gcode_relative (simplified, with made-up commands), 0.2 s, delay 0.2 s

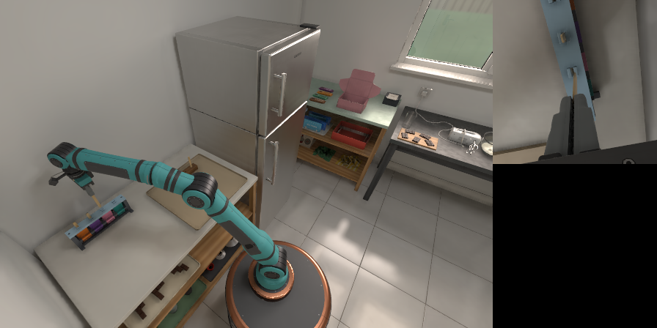R 690 592 1025, 0 0 -100, 96 29 0, 2. Base. Camera -299 444 1835, 59 -45 -67, -60 -80 0

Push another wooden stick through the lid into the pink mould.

G91 G1 X-2.0 Y-0.2 Z-8.8 A-0.1 B0.1 C0.5 S0.0
